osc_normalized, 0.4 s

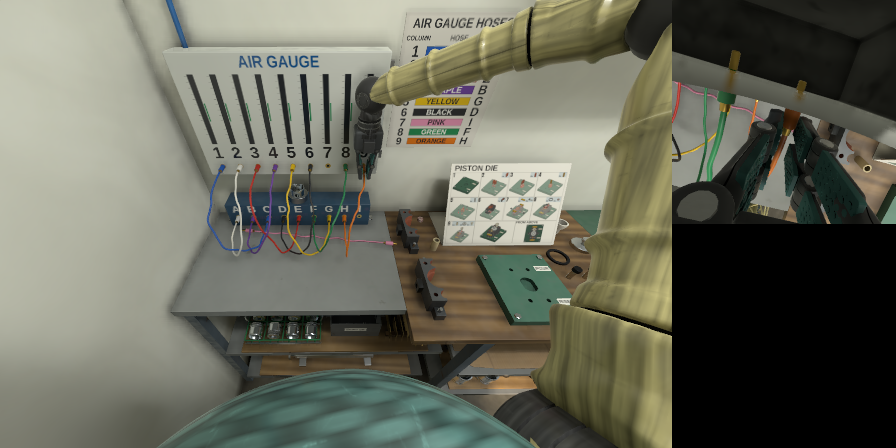R 788 -241 1135, 7 -2 -100, -19 -98 0, 14. Base. Camera 130 -17 1564, 70 -14 -70, -19 -98 0

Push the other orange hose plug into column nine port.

[0.066, -0.013, 0.001, -0.004, -0.020, 0.000, 0.99, 0.000, 0.000, 0.000]
